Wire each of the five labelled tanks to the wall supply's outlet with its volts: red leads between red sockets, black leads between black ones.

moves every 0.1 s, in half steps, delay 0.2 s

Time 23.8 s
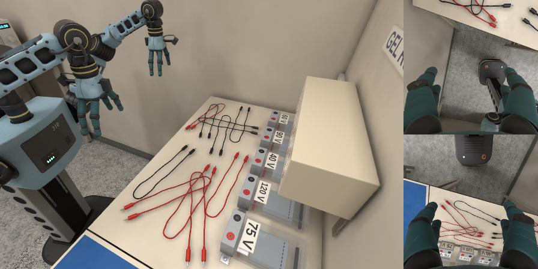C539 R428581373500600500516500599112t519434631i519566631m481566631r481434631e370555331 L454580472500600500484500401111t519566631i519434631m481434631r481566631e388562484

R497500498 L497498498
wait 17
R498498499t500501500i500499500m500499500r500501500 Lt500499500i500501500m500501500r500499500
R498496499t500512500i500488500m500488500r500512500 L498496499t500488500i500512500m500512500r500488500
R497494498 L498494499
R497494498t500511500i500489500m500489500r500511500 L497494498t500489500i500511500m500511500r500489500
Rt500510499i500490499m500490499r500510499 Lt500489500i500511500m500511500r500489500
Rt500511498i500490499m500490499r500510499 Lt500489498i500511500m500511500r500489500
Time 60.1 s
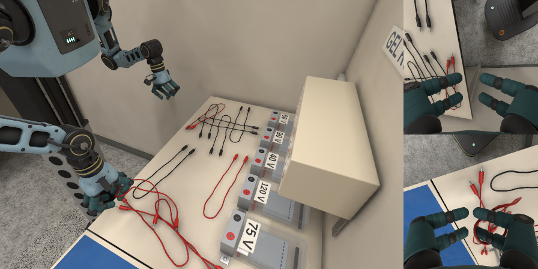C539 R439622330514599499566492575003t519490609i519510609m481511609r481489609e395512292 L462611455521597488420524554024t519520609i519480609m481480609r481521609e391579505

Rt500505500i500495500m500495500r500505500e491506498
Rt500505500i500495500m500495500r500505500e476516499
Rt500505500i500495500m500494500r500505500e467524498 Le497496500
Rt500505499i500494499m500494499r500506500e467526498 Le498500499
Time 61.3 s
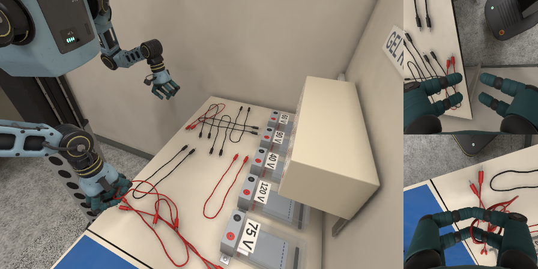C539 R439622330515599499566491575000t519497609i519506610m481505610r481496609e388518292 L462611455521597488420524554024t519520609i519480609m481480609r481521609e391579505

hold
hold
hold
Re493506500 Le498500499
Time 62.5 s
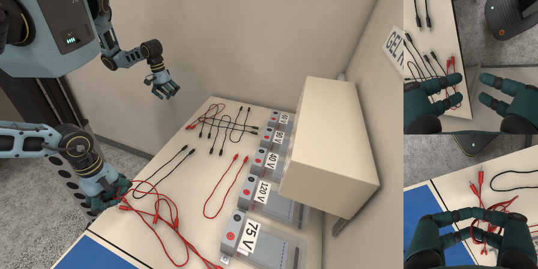C539 R439622330514599499566491575000t519497609i519506610m481505610r481496609e386520292 L462611455521597488420524554024t519520609i519480609m481480609r481521609e391580505

hold
hold
hold
hold
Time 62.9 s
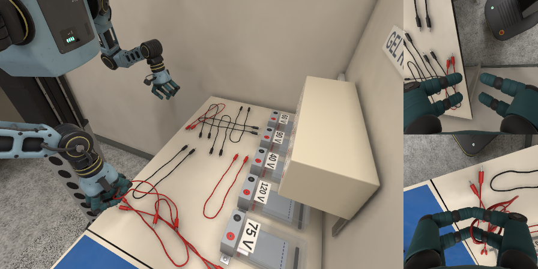C539 R439622330514599499566491575000t519497609i519506610m481505610r481496609e385521292 L462611455521597488420524554024t519520609i519480609m481480609r481521609e391579505

hold
R499438502
R502378501503500500500
R515336503507502498500
R531336508511504498500
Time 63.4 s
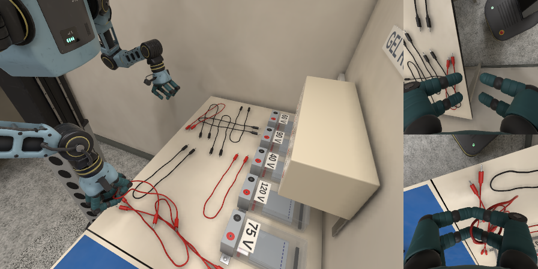C539 R439620330514599499566491575000t519497609i519506610m481505610r481496609e383521292 L462611455521597488419524554024t519520609i519480609m481480609r481521609e391579505

R559358511516504499500
R583382512518506499500m500476470
R599408511521506498500
R599426511522506497500
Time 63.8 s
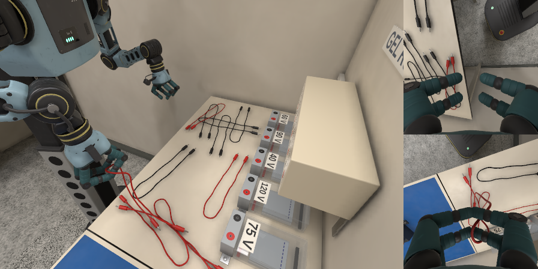C539 R444593331515599504568487573000t519497609i519506610m481505610r481496609e371518294 L461611455521597488420524554024t519520609i519480609m481480609r481521609e391579505

R579440511524506495500
R555450510522508494500
R527458507522508494500
R511462505521508495500
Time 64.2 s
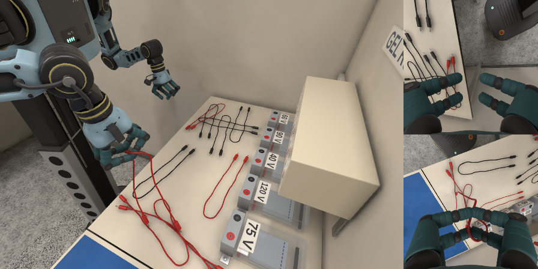C539 R460580333516597516570477568000t519497609i519506610m481505610r481496609e382518292 L462611455521597488419524554024t519520609i519480609m481480609r481521609e391579505

R502466504521508495500
R500466503521506495500
R500466503520506497500
R499462504517506497500
